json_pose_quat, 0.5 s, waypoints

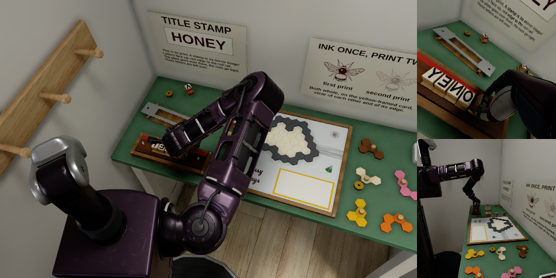R 417 -54 48, -5 19 -98, 94 -33 -12, 13, tips 12 20 105, 13 54 106, 5 37 56, -8 34 50, -18 34 45. Base. Camera -140 -249 980, 54 11 -84, 4 -99 -10
{"arm": {"position": [0.417, -0.054, 0.048], "rotation": [0.095, -0.816, -0.569, -0.035], "gripper": 0.013, "thumb": [0.012, 0.020, 0.105], "index": [0.013, 0.054, 0.106], "middle": [0.005, 0.037, 0.056], "ring": [-0.008, 0.034, 0.050], "little": [-0.018, 0.034, 0.045]}, "base": [0.000, 0.000, 0.000]}

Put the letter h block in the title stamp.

{"arm": {"position": [0.414, -0.047, 0.040], "rotation": [-0.005, -0.818, -0.576, -0.010], "gripper": 0.000, "thumb": [0.013, 0.030, 0.103], "index": [0.014, 0.046, 0.104], "ring": [-0.008, 0.034, 0.051]}}
